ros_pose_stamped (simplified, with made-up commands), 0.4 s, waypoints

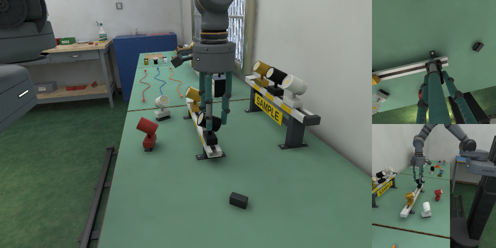R 544 209 110, -3 -1 -100, 52 -86 -1, 47. Camera 411 -356 382, 10 90 -44, 99 -13 -5
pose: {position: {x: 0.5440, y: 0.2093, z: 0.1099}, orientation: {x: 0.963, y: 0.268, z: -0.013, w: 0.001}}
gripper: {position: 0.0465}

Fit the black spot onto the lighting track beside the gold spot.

pose: {position: {x: 0.5460, y: 0.2998, z: 0.1099}, orientation: {x: 0.964, y: 0.264, z: -0.001, w: 0.000}}
gripper: {position: 0.0378}
